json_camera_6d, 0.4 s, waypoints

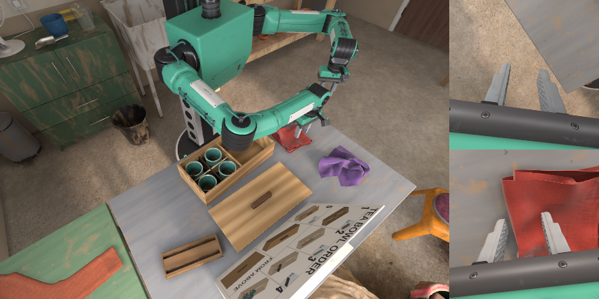R 343 -76 1023, -2 62 78, -83 43 -36, 44. L 453 -257 1028, 2 60 80, -99 -11 11, 35. Base. Camera 800, -3 -60 -80
{"right": {"position": [0.343, -0.076, 1.023], "rotation": [0.556, 0.658, -0.508, -0.831, 0.427, -0.356], "gripper": 0.044}, "left": {"position": [0.453, -0.257, 1.028], "rotation": [-0.155, 0.793, -0.589, -0.988, -0.112, 0.109], "gripper": 0.035}, "base": [0.000, 0.000, 0.000]}

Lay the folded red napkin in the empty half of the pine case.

{"right": {"position": [0.335, -0.064, 1.030], "rotation": [0.556, 0.658, -0.508, -0.831, 0.429, -0.354], "gripper": 0.021}, "left": {"position": [0.454, -0.257, 1.028], "rotation": [-0.155, 0.793, -0.589, -0.988, -0.111, 0.110], "gripper": 0.035}, "base": [0.000, -0.001, 0.000]}
